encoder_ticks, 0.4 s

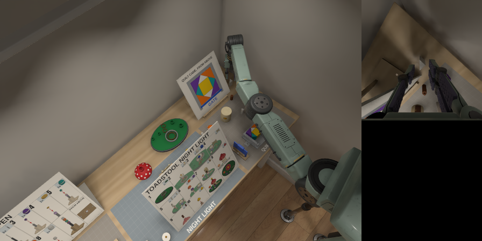R joints 17 99 94 29 82 96 11, 826 -376 79, 0 0 -100, -85 -53 0, 33. Torso joints 613. Base. Camera 392 419 1119, 40 -33 -86, -76 -63 -11
2245,3171,3113,2380,2987,3138,2177,33,613,0,0,2048

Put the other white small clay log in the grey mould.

2227,3160,3114,2417,2988,3123,2160,33,613,0,0,2048
